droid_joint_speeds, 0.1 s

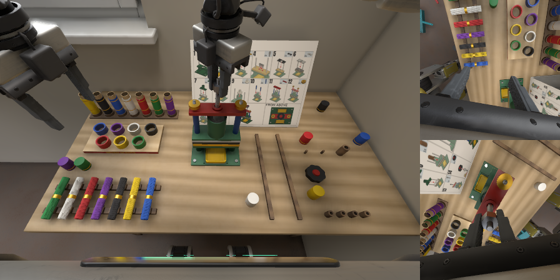R joints 103 16 -96 89 -78 88 122, 441 -19 278, 0 0 -100, -77 -64 0, 25. L joints 102 67 -85 124 -76 101 -51, 344 259 309, -1 0 -100, 94 -33 -1, 70. Torso joints 434. Base. Head 0 55. Camera 112 0 536, 57 0 -82, 0 -100 0

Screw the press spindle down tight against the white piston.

[0.03, 0.00, -0.02, 0.02, 0.03, -0.01, 0.54, 0.83, 0.00, 0.00, 0.00, 0.00, 0.00, 0.00, 0.00, 0.36, 0.000, 0.000, 0.000, 0.00, 0.00, 0.00]
